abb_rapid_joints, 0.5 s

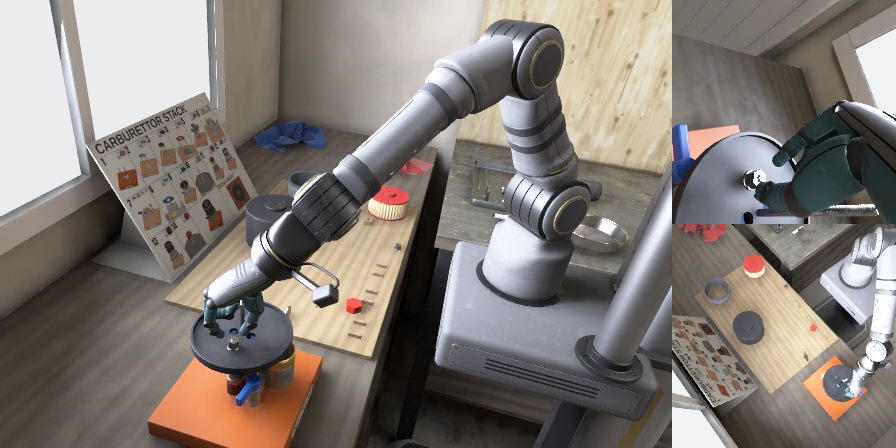R joints -40 26 8 101 -50 27 52, 441 345 985, 10 -14 -98, 85 53 1, 10, tips 13 24 104, 13 55 105, 5 37 62. Torso joints 586. Base. Camera 209 779 1430, 21 -84 -49, -95 -29 9
MoveAbsJ [-40.4,25.6,8.3,100.8,-49.9,27.0,51.5], vmax, fine, tool0;
g_MoveTo 9.6;
Set_thumb [12.9,23.7,104.3];
Set_index [13.1,54.9,105.3];
Set_middle [5.0,37.0,62.3];
Set_torso [585.7];
Set_base [0.0,0.0,0.0];

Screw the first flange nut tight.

MoveAbsJ [-34.6,26.3,12.1,103.2,-47.8,19.5,39.6], vmax, fine, tool0;
g_MoveTo 9.8;
Set_thumb [12.8,23.0,104.6];
Set_index [12.7,54.6,105.3];
Set_middle [5.0,36.9,61.7];
Set_base [-0.1,0.0,0.0];
